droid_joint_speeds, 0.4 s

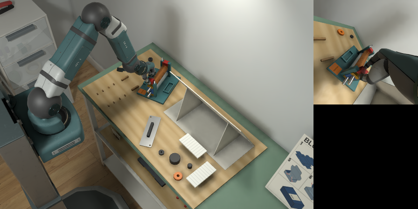R joints -14 49 115 -23 -17, 576 138 136, 10 -15 -98, 88 47 2, 7, tips 15 31 124, 15 61 126, 7 45 63. Torso joints 855. Base. Camera -48 -895 1467, 33 52 -78, 83 -56 -2

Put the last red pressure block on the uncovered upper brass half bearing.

[0.00, 0.02, -0.02, -0.01, 0.00, 1.00, 0.000, 0.000, 0.000, 0.000, 0.000, 0.000, 0.000, 0.000, 0.000, 0.000, 0.000, 0.000, 0.000]
